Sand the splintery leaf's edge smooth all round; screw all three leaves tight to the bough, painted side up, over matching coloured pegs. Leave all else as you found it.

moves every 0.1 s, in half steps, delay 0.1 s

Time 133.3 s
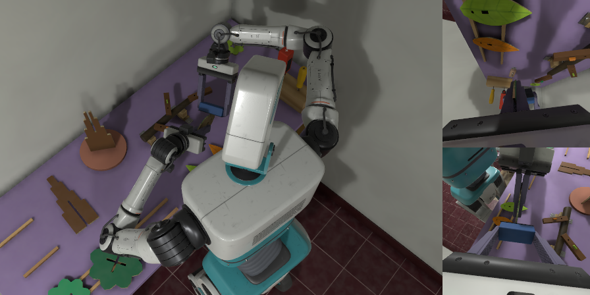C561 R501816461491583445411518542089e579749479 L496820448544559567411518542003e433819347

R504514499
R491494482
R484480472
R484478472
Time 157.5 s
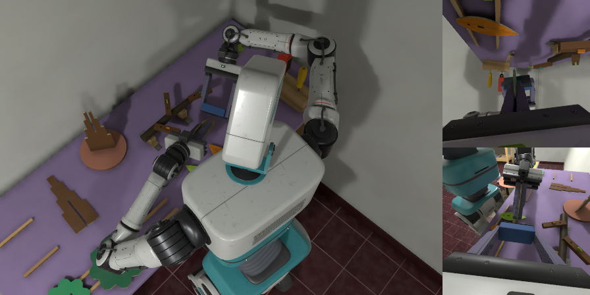C561 R502819460478566428411517543089e584759479 L498816451545534582411518542003e432821335

hold
R500500500
hold
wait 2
R498506494492502503500 L500494503508500497500
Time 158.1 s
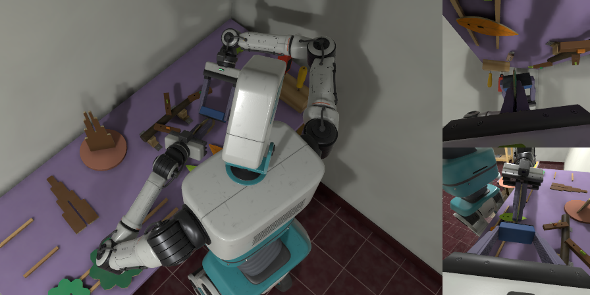C561 R501820458478566428411517543089e584760479 L498816451546534582411518542003e432821335

R497512490485502506500 L501490504515498494500
R498512491483502508500 L500486507518496491500
R499512488486502508500 L502478509518496491500
R498508491491502504500 L502486506514498495500
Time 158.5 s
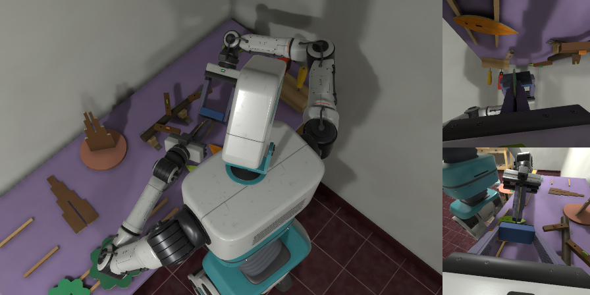C561 R501821458475559423411518543089e584763479 L497815452545526585411518542003e433822331

R501504494
R507498510
R512492526
R510492523
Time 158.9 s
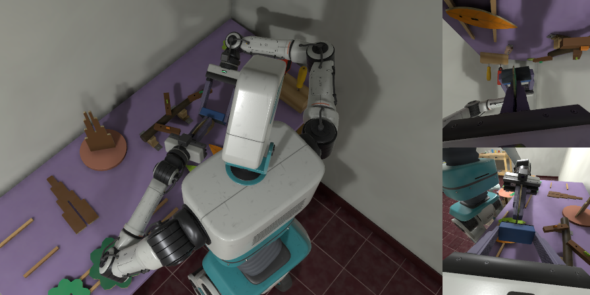C561 R502822458473556421411518543089e584765478 L497814452545521587411518542003e434823330

hold
R500498500
hold
R502496503 L500500500500500503490
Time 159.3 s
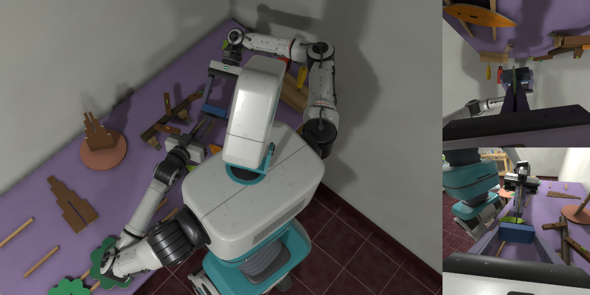C561 R503820461473556421411518543089e584765478 L498814452545520587411518542003e435823330

R509484516501496504500 L502498499501502512500
R516470525504488512500 L505496496506506521500
R521470512512470529500 L505496494507510530500
R524474489520452547500 L504492492508512537500
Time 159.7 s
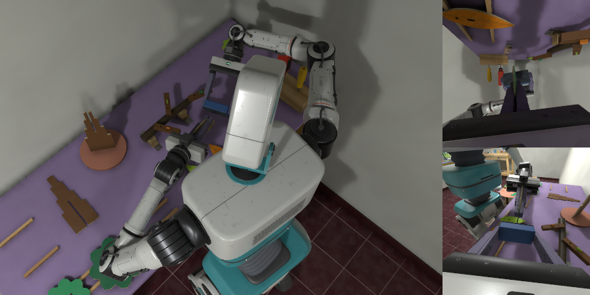C561 R505817464474555421409513539089e584764479 L498813452545523586411509544003e434822331

R525476474525444556500 L504492492507514540500
R525476466526440561500 L507494492510514540500e464466529
R525478466524436562500 L507494492509514538500e466466528
R525478466526436561500 L505492494509516538500
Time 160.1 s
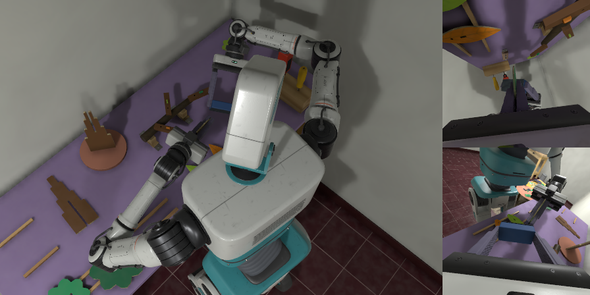C561 R510811459483561423405470498089e589763478 L499812450546530584417480552003e426816337

R523478468524440559500 L507492492509516538500
R522480469522442556500e530490493 L507492492509516538500
R520480470523442558500 L505492494508518537500
R519478468524440562500 L504494492509520536500
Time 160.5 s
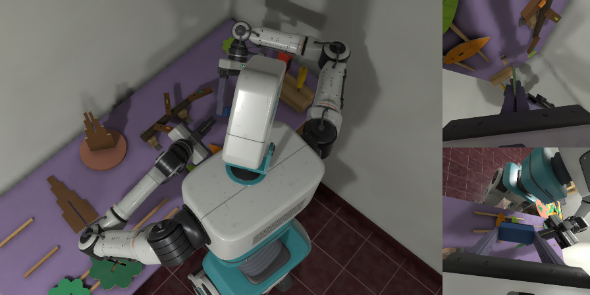C561 R515807452488569429440438450089e595761477 L501810449545538581434453559003e421808343

R519482466524436562500 L506494491509520536500
R514492462523440558500 L506492491509520536500
R496522451516460538500 L507492492509520536500
R479552438506482518500 L505492494508520534500
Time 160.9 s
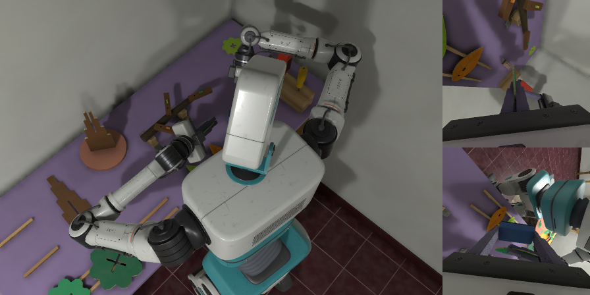C561 R519803444486577437502437422089e602761474 L502808447546545577460434563003e416799349

R467572432502494506500 L505494494508522534500
R465578434 L504494492508522534500
R470568443e469520508 L505494494506518528500
R475552456 L504494495504514519500
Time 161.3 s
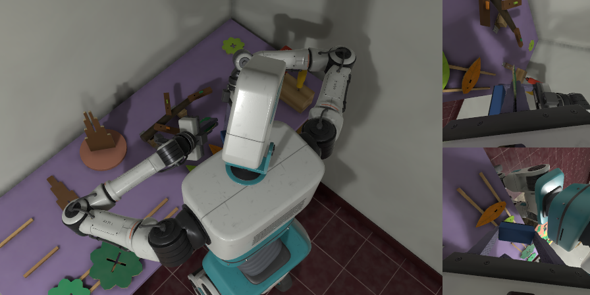C561 R513818430485578439514440421089e598767475 L503807445545552573489422562003e413790355

R485528476 L500496497503508510500
hold
R500500500
hold
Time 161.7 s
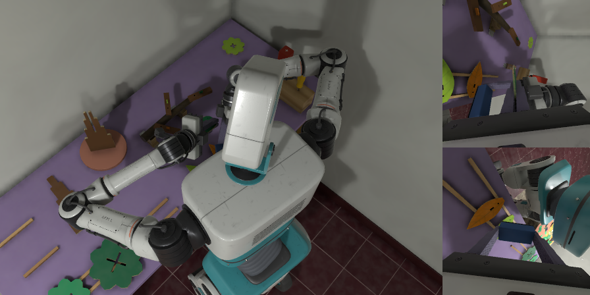C561 R510825424485578439513440421089e594769476 L503806445544555571501421561003e412786357

R502496503 L500502500499500498500
R511474522 L500504503491494492500
R522448543 L496508505485486484500
R535426564 L496512505480480477500
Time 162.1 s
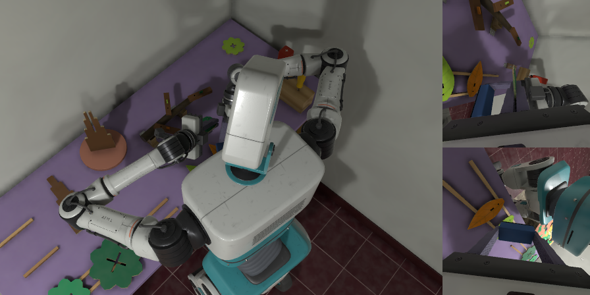C561 R511823426485578439513440421089e596768476 L503807445545556570498422563003e412786357

R540414573499502498500 L494514505475476474500e508512504
R526418565498512491500 L495514506474474472500e508510507
R507434552499528478500 L495514506474474472500
R482458533498552464500 L492514506474474472500
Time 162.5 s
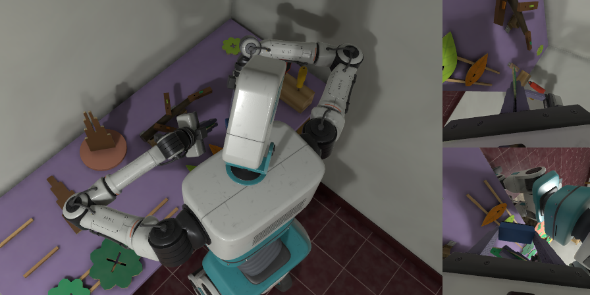C561 R518805440483578439508440421089e603761474 L502809446544559568472438573003e414789358

R461478514500570453500 L492514506474472472500
R455488506500576450500 L495514506474472475500
R455490506500576453500e460464510 L495514506474472475500
R456488505498578451500 L494514505475472474500
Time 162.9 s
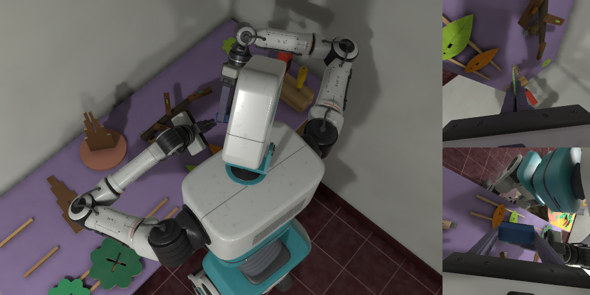C561 R511799445483583447452446431089e596756476 L501813447543564564445462575003e416793359

R454488505499580448500 L494516505475472474500
R454488505499580448500 L493514508475470476500
R455486506499580448500 L493514508475470476500
R456486505499582448500 L495514506475470476500
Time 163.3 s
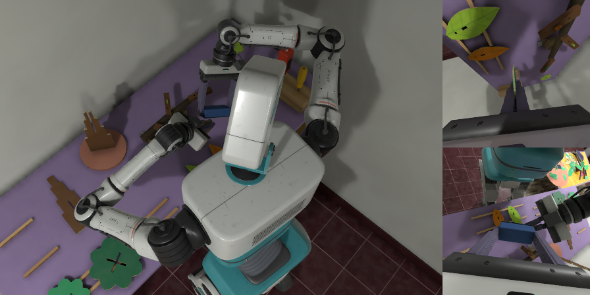C561 R501796446487589456406475476089e584747478 L499816449542568560424490565003e419797360

R457488502499580448500 L494514505476470478500
R467490502499564458500 L495512504481476482500
R477492502500546470500 L497508502485482486500
R488496501501524484500 L498504501492490493500
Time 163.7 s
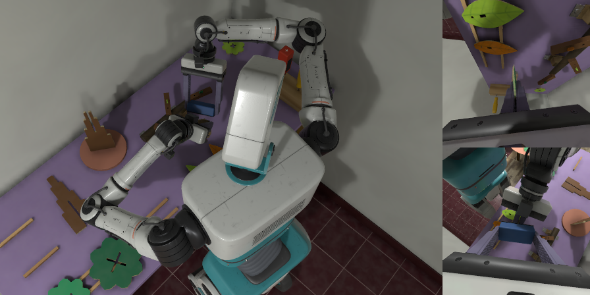C561 R492793447497591459406512532089e569739476 L498819450541571557413514547003e422800362

hold
L500500500500500500500
hold
R499502498
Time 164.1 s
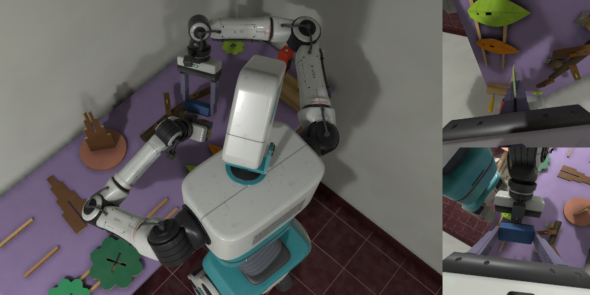C561 R491793447499592460411518542089e566737476 L498820450541572556411518542003e423801362

R496514495e497498500
R494526489
R496520485
R500508483
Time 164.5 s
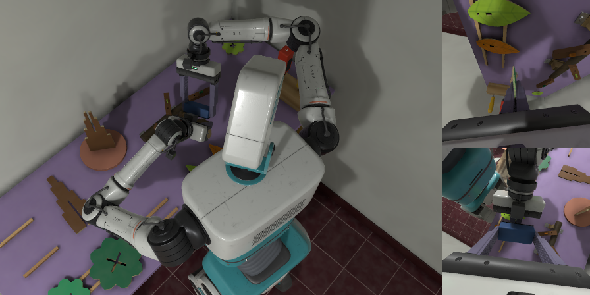C561 R490796446500592460411518542089e565737476 L498819450541572556411518542003e423800362

R504496482500502500500
R507490482
R502498496498500501500
R494512509 L500500500502500499500
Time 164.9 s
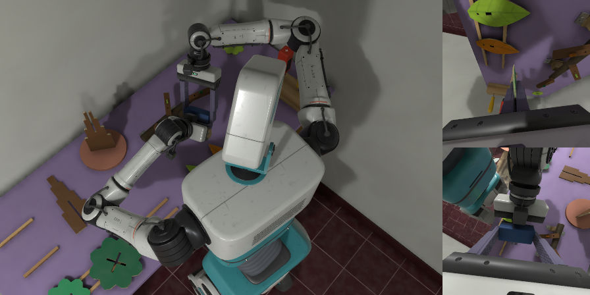C561 R490796442499592460411518543089e566737476 L498819450541572556411518542003e423801362

R492516519497500500500
R492510519
R499500506
R506492491
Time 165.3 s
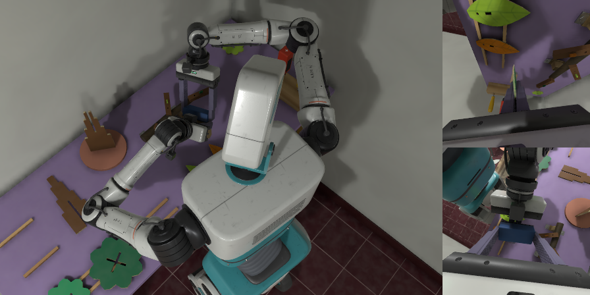C561 R489799445499591459411518542089e565739476 L498820450542571557411518542003e423801361

R504490489
R501496494
R502500499500500500500
R500500500
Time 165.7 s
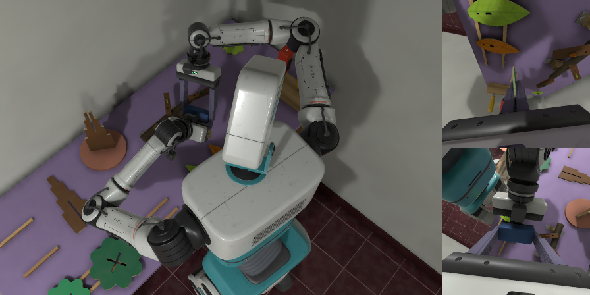C561 R490797444499591459411518542089e565738476 L498820450542571557411518542003e423801361

R500500497
R502500486
R503500478502500499500 L500500500498500501500
R499506488500500500500
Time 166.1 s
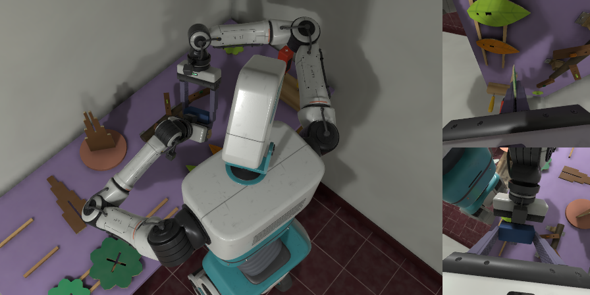C561 R490797442499591460411518543089e566738476 L498820450541571557411518542003e423801361

R494516502 L498496504500500500500
R492520513
R493520518
R498510504 L503492500
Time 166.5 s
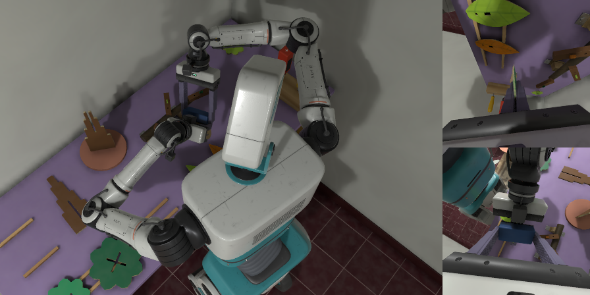C561 R489799444499591458411518542089e565739476 L497820450542571557411519542003e422802360

R504500489
R505498486
hold
hold
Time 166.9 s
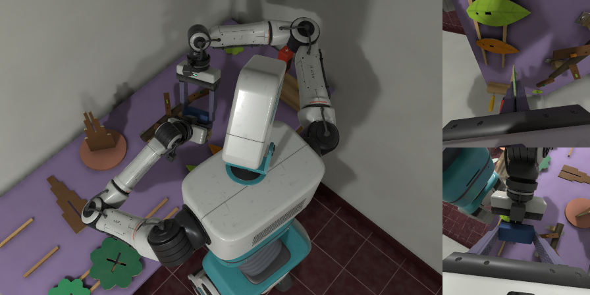C561 R489799443498592460411517543089e565739476 L498820450541570558411518542003e422802360

hold
R504498485
R506494478497498500500
R502502486496498501500 L499498506497500500500
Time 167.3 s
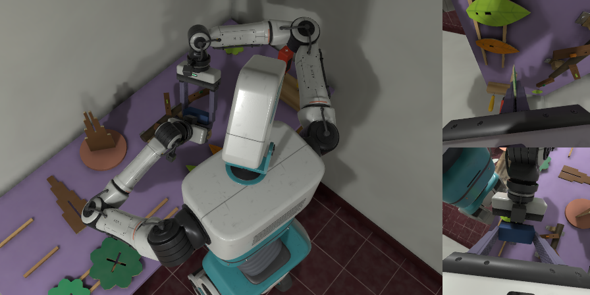C561 R490798442498592460411517543089e565738476 L498820450541570558411518542003e422802360

R496514501
R492520513497500500500
R494520515
R500510503 L503490500501500502500
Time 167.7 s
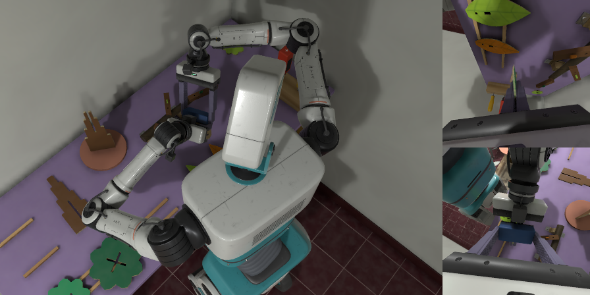C561 R489799443498590457411518542089e565740476 L497820450542570558411519542003e422802360

R505500486
R506494478
R508492477498500501500
R502504486496500501500 L499498506498500501500
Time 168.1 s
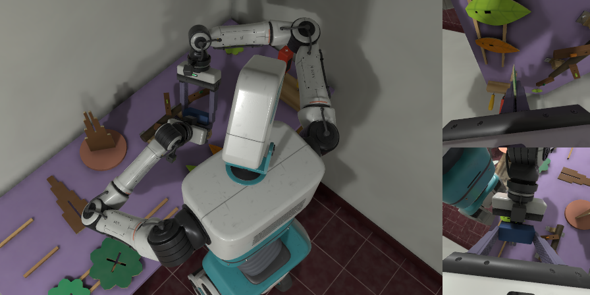C561 R490798442497591458411517543089e566739476 L498819450542569559411518542003e422802359

R496516501494500499500 L499498506500500500500
R491520512
R492520516500500500500
R498512501498500501500 L501492502503500500500
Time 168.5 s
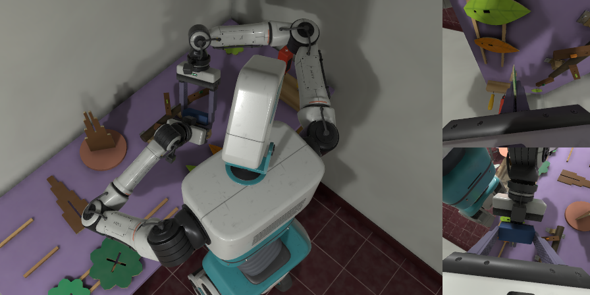C561 R489799443497589455411518542089e566741477 L498820450542568560411518542003e422803358

R504502485497502502500 L501490502504500499500
R505494476 L501492502
R506492475
R502502489500498497500 L498500504494500502500
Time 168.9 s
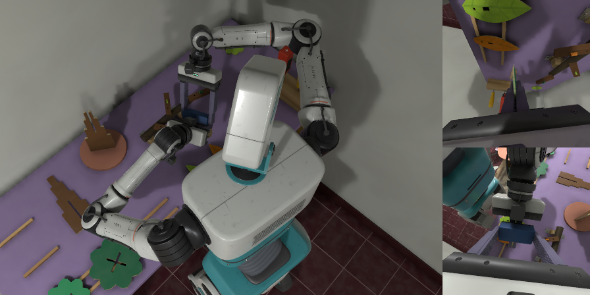C561 R489798441495589455411517543089e567741477 L498819450543565563411517542003e422804357

R499514506500498497500 L498502504492500503500
R501520514
R502520516502500499500 L502496503496502501500
R502510503
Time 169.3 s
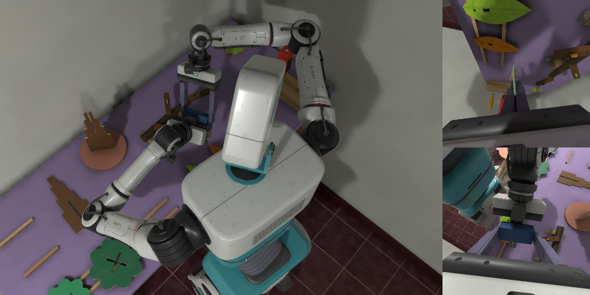C561 R489800443496589454411518542089e566741477 L498820451542567561411518542003e422803358

R500502490
R498496481
R496494478
R498502487 L498500504497500502500
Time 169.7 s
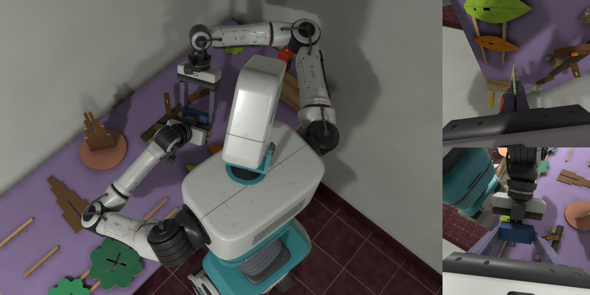C561 R489798442497590456411518543089e566741477 L498819450543566562411518542003e422803358

R502516499
R508522507
R511522512
R507514502500500500500
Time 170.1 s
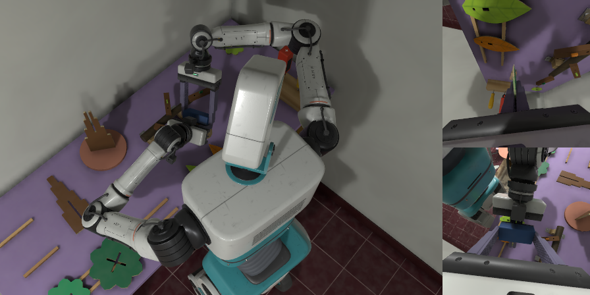C561 R490800443496589454411518542089e567741477 L498820451543567561411518542003e422804358

R497502490 L497494500498500501500
R490494480
R489492478
R496502488
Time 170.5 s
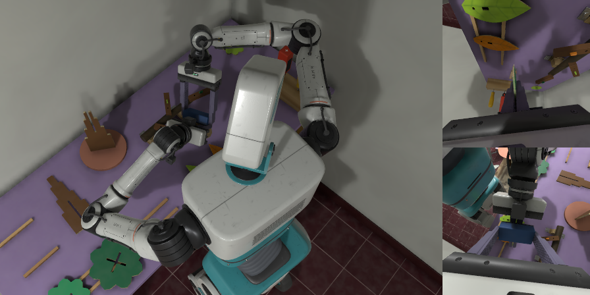C561 R489799442496589455411517543089e567741477 L498819450543565563411518542003e422804357

R504512499
R507514502
hold
hold
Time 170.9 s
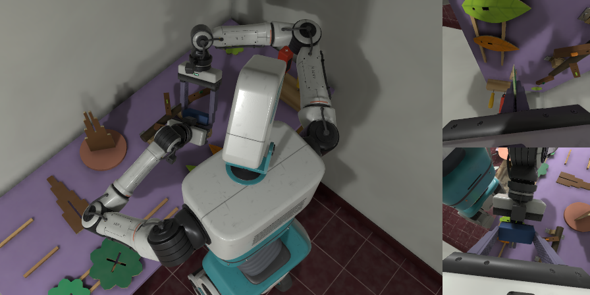C561 R489799442495589454411517543089e567741477 L498819451543566562411518542003e422804357

hold
R506518505
R510524510
R506514501 L498496501498500501500
R496502488500500497500
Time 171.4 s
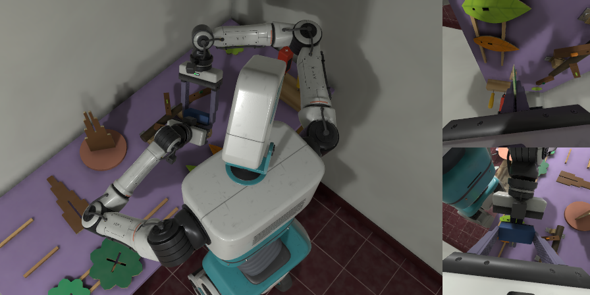C561 R490800443495588454411517542089e568742477 L498820451543566562411518542003e422804358

R489492478
R486490475 L500498500496500501500
R496502488 L502500503
R506518501497500502500
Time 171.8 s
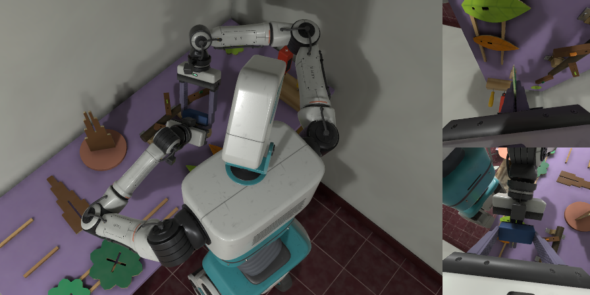C561 R489799441496589455411518543089e566741477 L497819450543565563411518542003e422804356

R513526510
R514526515 L501494504498500501500
R506514501
R495500486e490492497 L497492500500500500500
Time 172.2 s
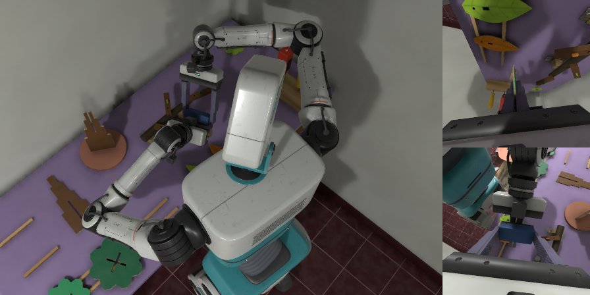C561 R490801444495588453411517543089e569743478 L498820451543566562411518542003e423804357

R488490477e484484495
R487488472 L500498503
R498504487496500501500
R507520502 L502500506498500501500
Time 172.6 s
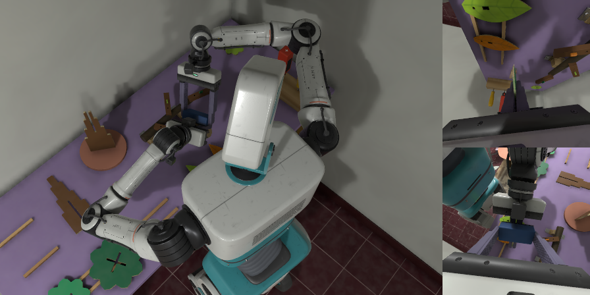C561 R489799441496589455411518543089e566740477 L498819450543564563411518542003e422804356

R514530515 L502498506
R516532518
R507516502500500500500
R495498484
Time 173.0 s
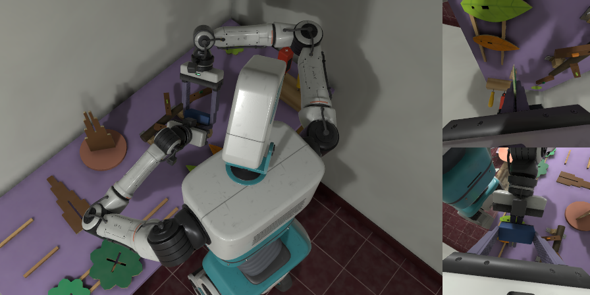C561 R490802444494587452411518543089e569743478 L498820451543565563411518542003e423805356

R487486472
R483482468 L500498503498500501500
R494502485496500501500
R508524504494500502500
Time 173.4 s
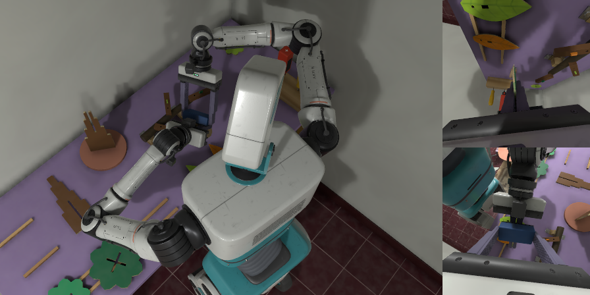C561 R489799441495588454411518543089e567741477 L498818450543563565411518542003e422805355

R519534518
R518536521 L500492503500500500500
R507518502
R492496483500500500500 L498492501
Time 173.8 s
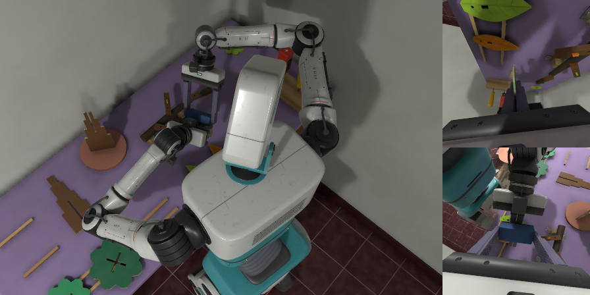C561 R491803445494587451411517542089e570744478 L498820451543564564411518542003e422805356

R484482469
R481480464 L501498504498500501500
R494502485496500501500
R510526507 L502500506498500501500
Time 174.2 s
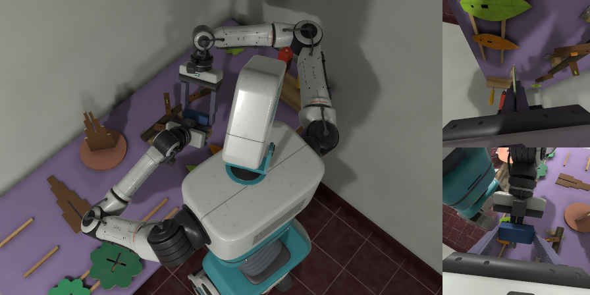C561 R489800442494588452411517543089e568742477 L498818450543562565411518542003e422805354

R520540520
R521540522
R506516501
R491494482
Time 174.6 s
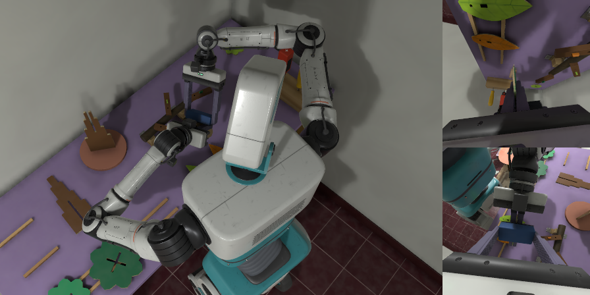C561 R492804445493586450411517542089e571746478 L498820451543563565411518542003e423806355

R489492478
hold
hold
hold
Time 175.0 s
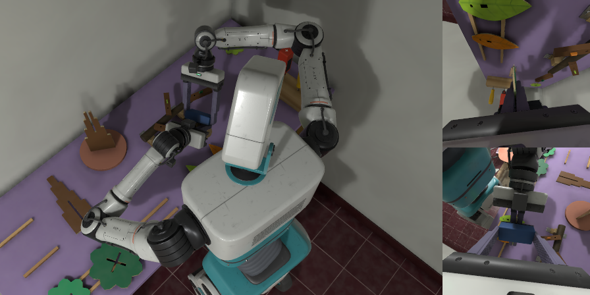C561 R491803444494587451411518543089e570744478 L497818450543561566411518542003e422806354

R490492477496500501500
R487486472494500502500 L502500506498500501500
R496504488 L502500506
R512528509 L502500506498500501500
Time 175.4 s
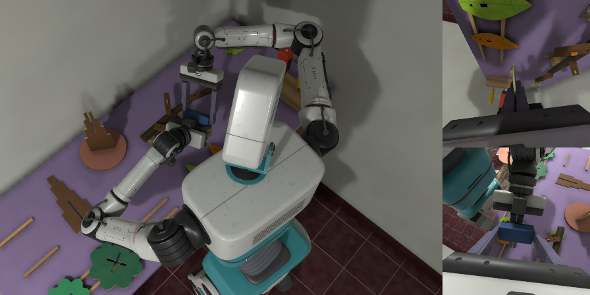C561 R490801442494587451411518543089e569744478 L498818450543561566411518542003e422806353

R521540522
R520538520497500500500 L501492504500500500500
R506518501
R491496482 L498492504502500499500
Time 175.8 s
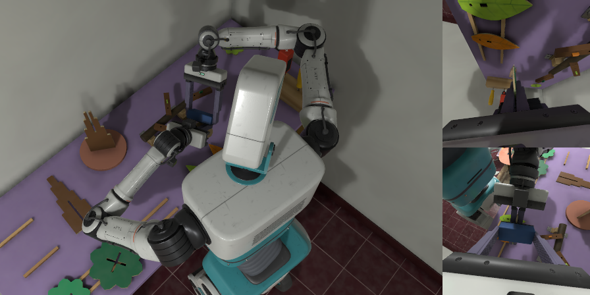C561 R492805446493585449411518542089e572747478 L498819451543562565411518542003e423806354

R483482470500500500500
R482478466497500502500
R496500485
R510526507 L502500506500500500500
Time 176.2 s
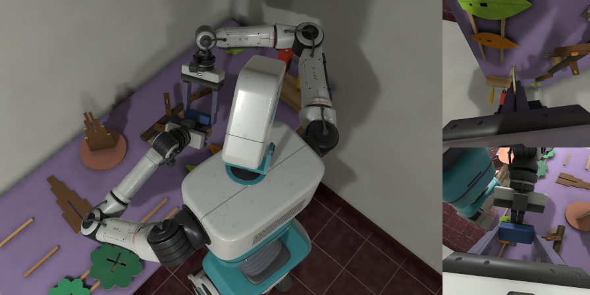C561 R490802443493587450411518543089e570745478 L498818450544561566411518542003e422806353

R519540518 L502496506
R519540518497500500500
R506518501497500500500
R492496483
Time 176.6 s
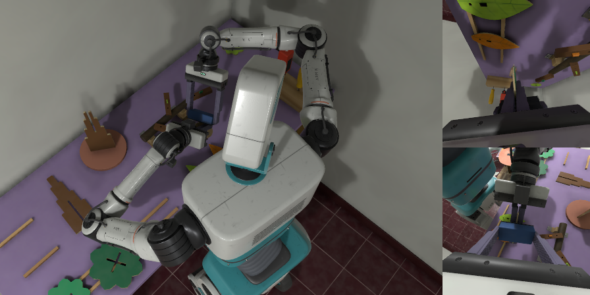C561 R493806447492585448411517542089e573748479 L498819451544561566411518542003e422806353

R484480469
R482480466e485482496 L501496504500498500500
R496504488496500501500 L502498506
R512528509 L502498506500500500500
